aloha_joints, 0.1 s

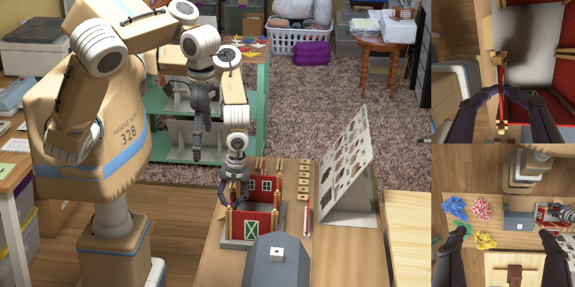R joints 158 18 -126 93 -84 61 57, 336 -235 535, 0 0 -100, 0 100 0, 126, tips 0 -74 146, 0 74 147. L joints 93 7 -121 90 -60 6 -6, 355 124 125, -7 0 -100, 100 1 -7, 1, tips 0 7 145, 0 -11 146. Torso joints 620. Base. Camera 574 -1473 1181, -15 87 -46, 99 16 -1
[1.617, 0.120, -2.109, 1.576, -1.041, 0.106, -0.110, 0.01, 0.000, 0.007, 0.145, 0.000, -0.011, 0.146, 2.752, 0.313, -2.203, 1.627, -1.471, 1.069, 0.991, 1.00, 0.000, -0.074, 0.146, 0.000, 0.074, 0.147, 0.620, 0.000, 0.000, 0.000]

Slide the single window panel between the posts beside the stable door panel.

[1.613, 0.119, -2.111, 1.576, -1.039, 0.103, -0.110, 0.09, 0.000, 0.015, 0.145, 0.000, -0.018, 0.146, 2.754, 0.313, -2.202, 1.628, -1.472, 1.070, 0.991, 1.00, 0.000, -0.074, 0.146, 0.000, 0.074, 0.147, 0.620, 0.000, 0.000, 0.000]
